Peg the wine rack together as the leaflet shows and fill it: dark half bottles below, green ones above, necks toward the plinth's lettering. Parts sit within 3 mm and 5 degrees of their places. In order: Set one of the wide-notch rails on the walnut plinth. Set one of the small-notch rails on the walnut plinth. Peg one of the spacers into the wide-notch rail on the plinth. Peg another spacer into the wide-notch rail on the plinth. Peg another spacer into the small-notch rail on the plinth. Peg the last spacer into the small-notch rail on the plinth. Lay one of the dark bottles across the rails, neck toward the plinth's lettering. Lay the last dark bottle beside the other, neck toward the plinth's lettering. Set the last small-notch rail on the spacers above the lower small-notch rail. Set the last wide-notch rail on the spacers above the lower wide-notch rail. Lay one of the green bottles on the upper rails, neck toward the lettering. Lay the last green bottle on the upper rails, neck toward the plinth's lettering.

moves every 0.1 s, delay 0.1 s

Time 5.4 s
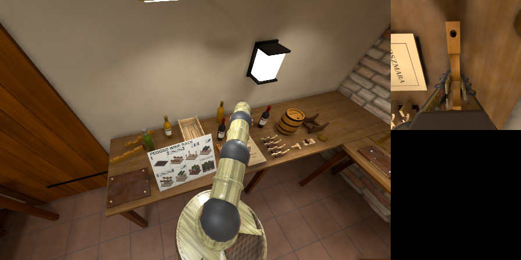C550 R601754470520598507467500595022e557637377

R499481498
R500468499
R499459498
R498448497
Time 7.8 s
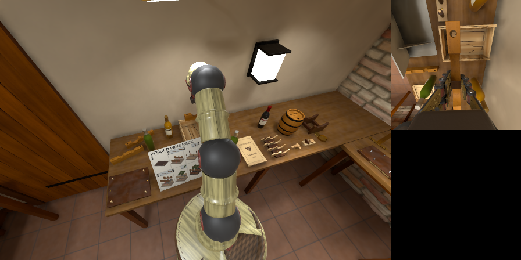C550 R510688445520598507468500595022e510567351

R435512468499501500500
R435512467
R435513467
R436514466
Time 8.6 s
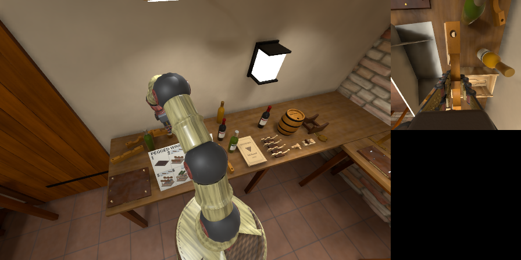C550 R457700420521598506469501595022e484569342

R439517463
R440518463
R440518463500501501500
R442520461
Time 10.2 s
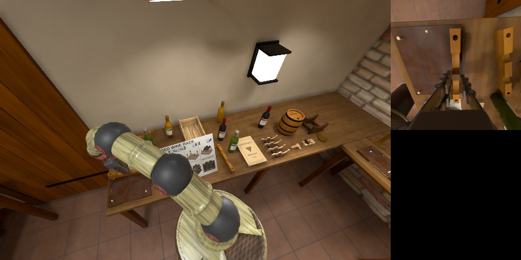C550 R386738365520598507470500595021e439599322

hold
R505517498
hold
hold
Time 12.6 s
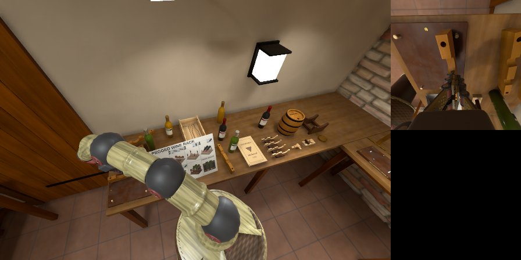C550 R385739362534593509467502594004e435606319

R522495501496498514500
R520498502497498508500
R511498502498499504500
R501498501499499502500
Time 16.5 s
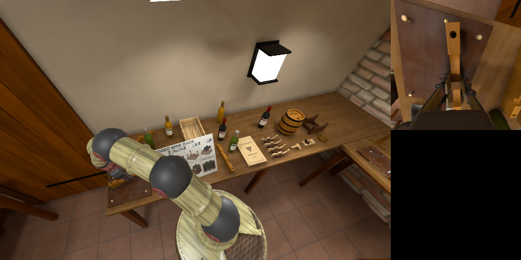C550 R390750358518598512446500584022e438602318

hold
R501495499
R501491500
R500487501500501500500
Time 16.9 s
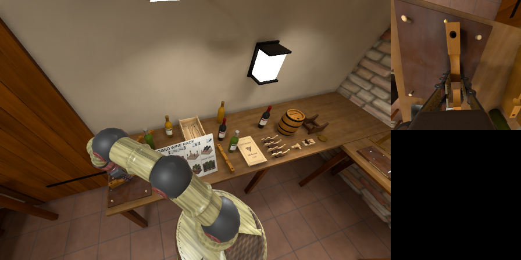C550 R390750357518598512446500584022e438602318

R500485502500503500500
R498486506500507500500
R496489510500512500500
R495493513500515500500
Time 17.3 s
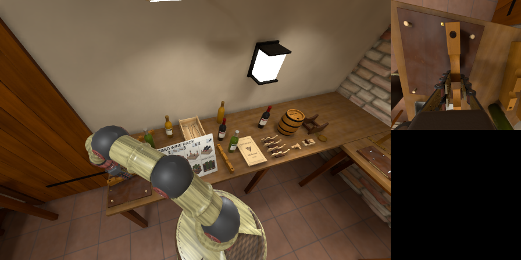C550 R388745359518598510452500588022e439599319

R495495513500516499500
R498496509501511499500
R499497505501505499500
hold
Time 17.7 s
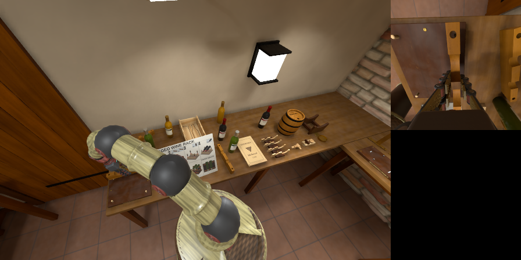C550 R387744363521597507469500595022e439602321

hold
hold
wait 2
R502499500
R503500500500501501500
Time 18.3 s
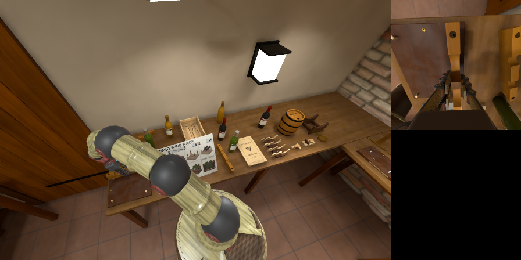C550 R386744364522597507469500595022e438603322

R503501500
R502501500
R501502500
R501503500
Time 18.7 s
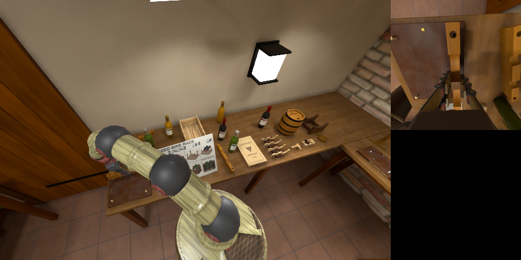C550 R387745364521597507470500595022e438603322

R501504500
R502504500
R502504500
R502504500
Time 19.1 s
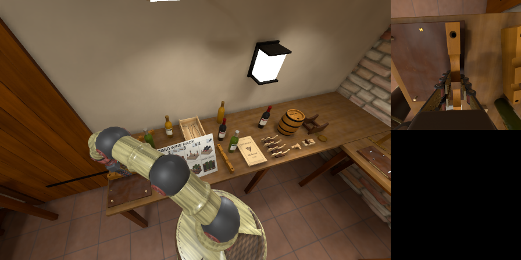C550 R387747364521597507470500595022e438605322

R502504500
R501504500
R501503500
R501503500
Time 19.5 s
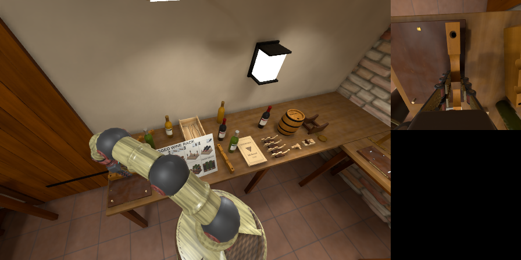C550 R387750364521597507470500595022e437607323

R502502500
hold
hold
R502501500500500500514
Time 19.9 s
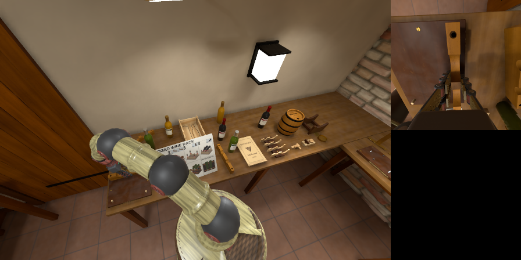C550 R386750364521598507470500595022e436608323

R502499499
hold
hold
hold
R502498500
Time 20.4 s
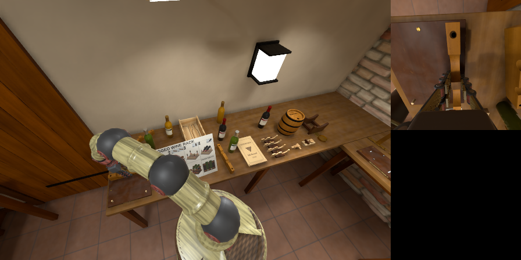C550 R387750364521598507470500595024e437608323

hold
hold
hold
R501492500
R501485500
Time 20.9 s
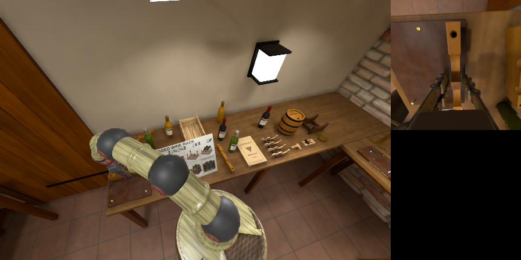C550 R387750364521598507470500595036e437607323

R501477500
R502472501
R499466508500498500500
R496464518500496500500
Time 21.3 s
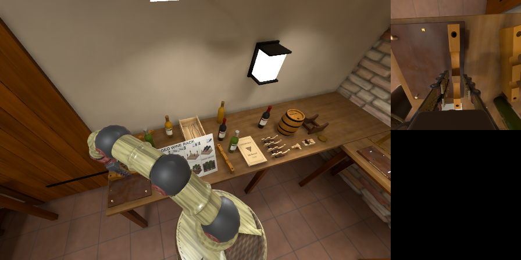C550 R387743364521598507470500595036e439602322

R493468531500494500500
R490475541499492500503
R486483547499491500500
R485489548500490500500
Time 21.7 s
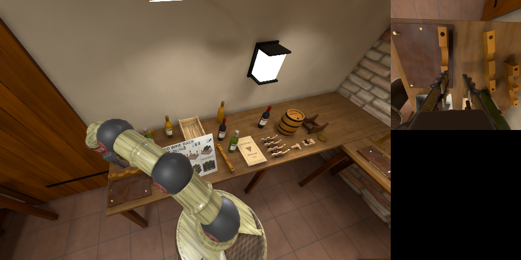C550 R383730376520598508462500593036e441598326

R486496547501490500500
R488501545501491501500
R491509538501493501500
R494516530501494501500
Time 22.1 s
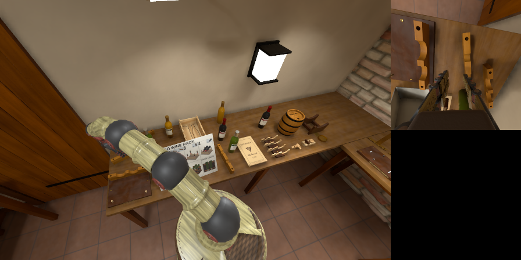C550 R377728394519598510450501587039e440609334

R497520518501496501500
R500520509
R501516502501499501500
R502511500
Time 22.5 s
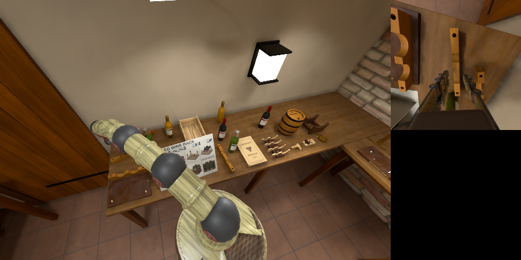C550 R375736403518598511445500584039e439621338

R502505499
hold
hold
hold
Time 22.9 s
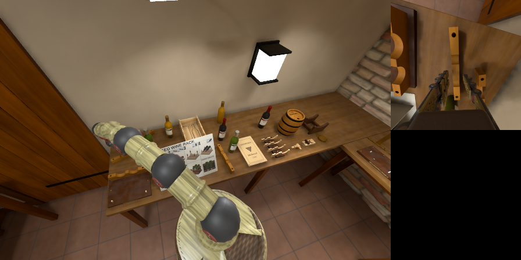C550 R375740404517598512445500583039e438624338

R502504500
R502511500
R503519499
R502521500
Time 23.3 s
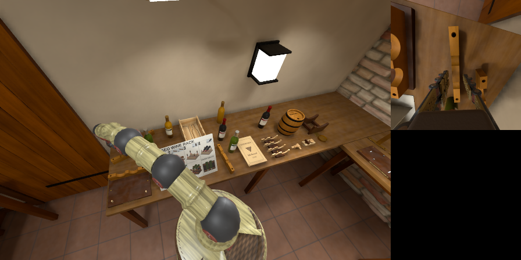C550 R375743404518598512445500583039e438626339

R502521499
R502519499500500501461
R502513499
R502507500
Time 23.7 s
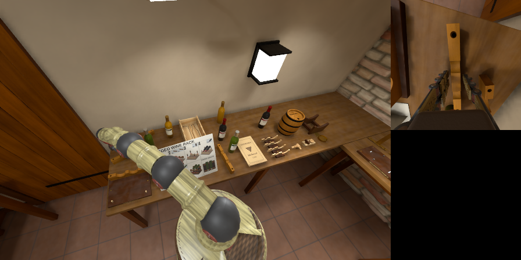C550 R375752403517598512445500583039e437633339

hold
hold
R502498499
hold
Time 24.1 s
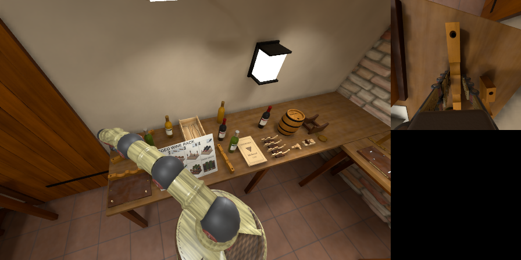C550 R375754404517598512445499583028e437635339

hold
hold
hold
hold
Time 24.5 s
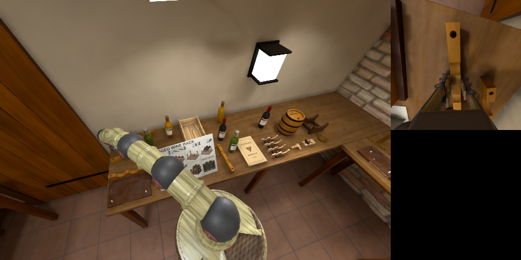C550 R375754404517598512445499583022e437635339

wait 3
R503499499
hold
hold
R502491499
R502482498
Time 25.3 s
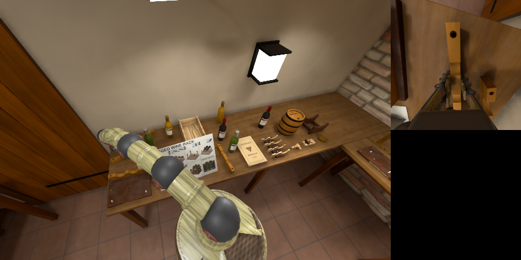C550 R375754403517598512445499583021e437635339

R502469494500500500500
R503461485500501500500
R504459471500503500500
R505460458500505500500
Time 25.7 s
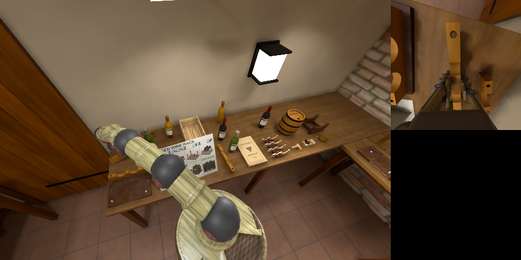C550 R376745400517598512445499584021e438624337

R507465447499507499500
R510470440499507499500
R515479437499507499500
R520485436499508500500
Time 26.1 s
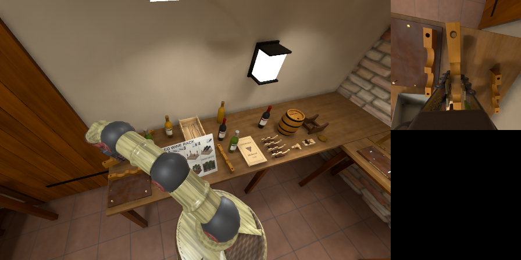C550 R378731380518598511452499588021e439602327

R525494437499508499500
R528500437499507499500
R528506438499507499500
R526509440499507500500
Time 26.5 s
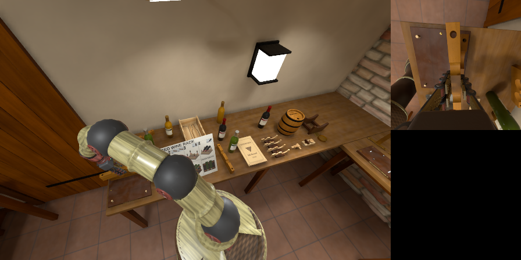C550 R387728355519598509461499592021e443588314

R523512445499506500500
R519515454499505500500
R514520467
R509523478
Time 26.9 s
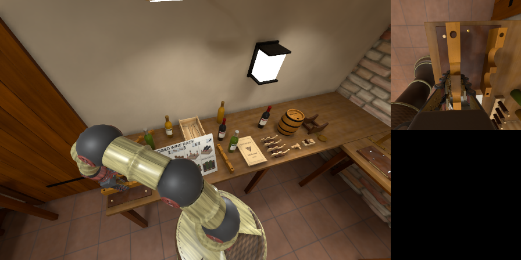C550 R396734333519598508469499595021e444584305

R506520489
R503514496
R502507500
hold
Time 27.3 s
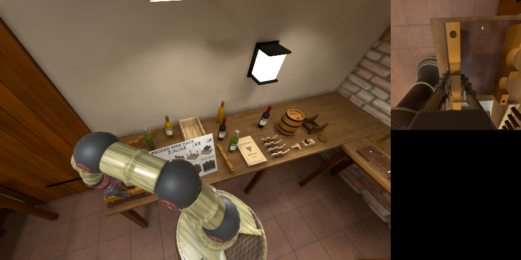C550 R398743327520598507470500595021e441588303

hold
hold
hold
hold
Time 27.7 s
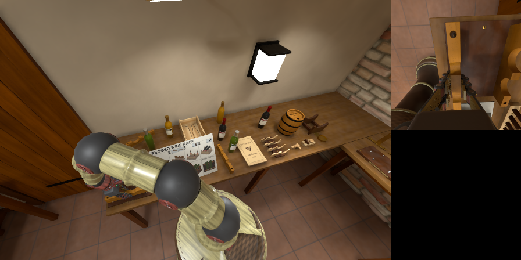C550 R398743327519598507470500595021e441589303

R500497501
R500497501
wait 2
R501498500
R501499500
R502500500500501500500
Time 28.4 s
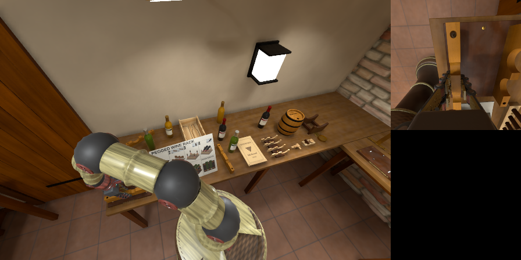C550 R398743327519598507470500595021e441589303

R502501500
R502501500
R502502500
R502503500
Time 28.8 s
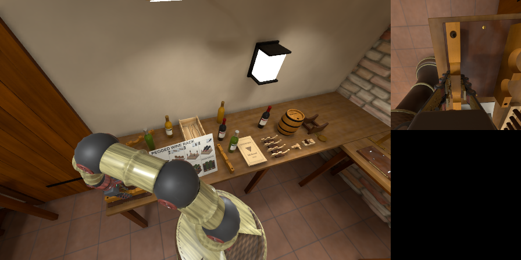C550 R398744327520598506471500596021e440590303

R501504500
R501504500
R501504500
R502504500
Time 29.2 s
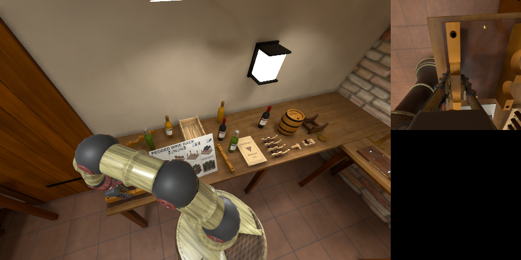C550 R398747327520598506471500596021e439592304

R502504500
R502504500
R501503500
R501503500
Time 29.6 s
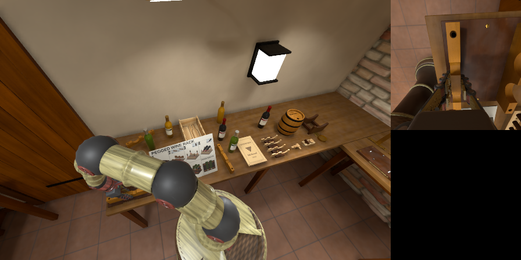C550 R398749327520598506471500596021e439593304

hold
hold
R502500500499500500515
R502499500
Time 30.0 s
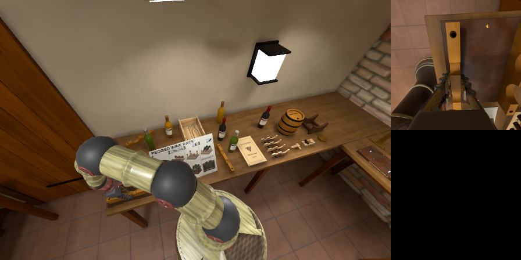C550 R398750327520598506471500596021e438594304

hold
hold
hold
R501498500
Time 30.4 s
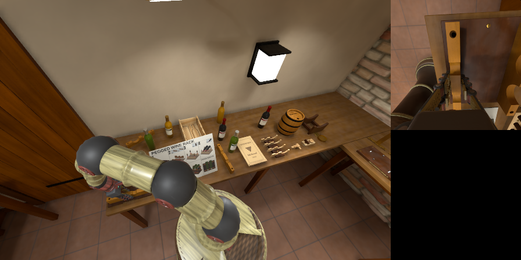C550 R398750327520598506471500596026e438594304

hold
hold
hold
R501490500
R501482500
